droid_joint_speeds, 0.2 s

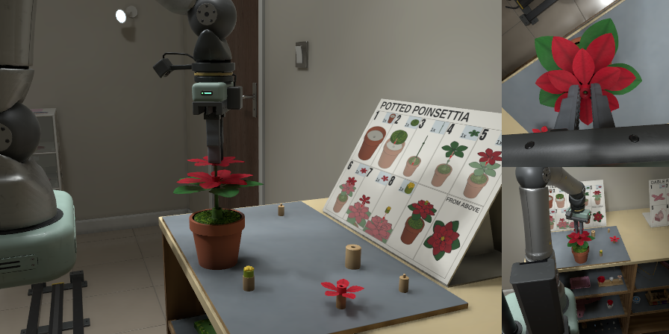R joints 8 4 -20 123 2 53 -2, 374 -170 1022, 0 0 -100, 46 89 0, 12. Torso joints 505. Base. Camera 154 -940 1178, 34 92 -22, 94 -35 -1

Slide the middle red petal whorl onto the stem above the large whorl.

[0.01, 0.07, 0.00, 0.07, 0.04, -0.14, -0.04, 0.89, 0.000, 0.000, 0.000, 0.00]
